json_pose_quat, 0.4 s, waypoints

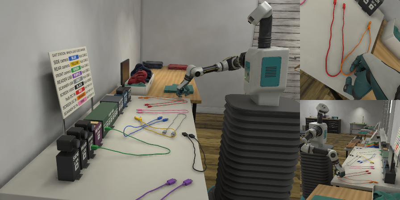R 404 -474 826, -26 -1 -97, 97 3 -26, 8, tips 18 30 106, 18 64 108, 6 43 75, -10 40 66, -22 39 58. Base. Camera 495 1336 1325, 9 -95 -28, -99 -11 2
{"arm": {"position": [0.404, -0.474, 0.826], "rotation": [0.090, -0.691, -0.711, 0.095], "gripper": 0.008, "thumb": [0.018, 0.030, 0.106], "index": [0.018, 0.064, 0.108], "middle": [0.006, 0.043, 0.075], "ring": [-0.010, 0.040, 0.066], "little": [-0.022, 0.039, 0.058]}, "base": [0.000, 0.000, 0.000]}

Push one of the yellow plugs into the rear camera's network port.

{"arm": {"position": [0.405, -0.472, 0.834], "rotation": [0.091, -0.691, -0.711, 0.095], "thumb": [0.018, 0.030, 0.107], "middle": [0.006, 0.044, 0.074], "ring": [-0.010, 0.040, 0.065], "little": [-0.021, 0.039, 0.060]}}
